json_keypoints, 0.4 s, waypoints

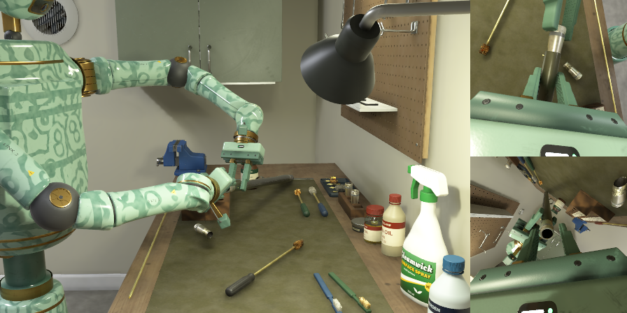R 476 194 1052, 8 97 -22, -66 -11 -74, 37. L 486 272 1040, -5 -54 -84, -99 12 -1, 28. Base. Camera 827 -1016 1397, -25 95 -20, 97 26 -1
{"right": {"points": [466.5, 76.9, 1078.5, 494.7, 196.9, 1073.5, 456.8, 190.4, 1031.1]}, "left": {"points": [492.2, 337.3, 1140.2, 462.2, 274.8, 1039.4, 509.6, 269.2, 1040.0]}, "base": [0.0, 0.0, 0.000]}

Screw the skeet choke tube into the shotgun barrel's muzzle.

{"right": {"points": [467.2, 76.8, 1080.0, 485.2, 198.9, 1079.3, 466.4, 187.9, 1026.4]}, "left": {"points": [492.6, 337.6, 1142.4, 475.5, 273.8, 1041.6, 495.8, 271.0, 1042.0]}, "base": [-0.1, -0.1, 0.000]}
